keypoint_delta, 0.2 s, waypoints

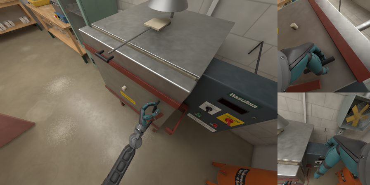R 322 21 118, -21 94 27, 83 2 56, 96, tips 15 -12 123, 21 106 124, 4 106 125, -13 107 122. L 103 524 224, 88 -21 43, 44 0 -90, 29, tips 15 -25 124, 21 -69 125, 4 -69 125, -13 -70 121. Base. Camera 1721, 0 85 53, 100 0 0

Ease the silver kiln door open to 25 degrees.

L500500500495500510505500490t501493499i500504499m500502499r500505500 B500500500
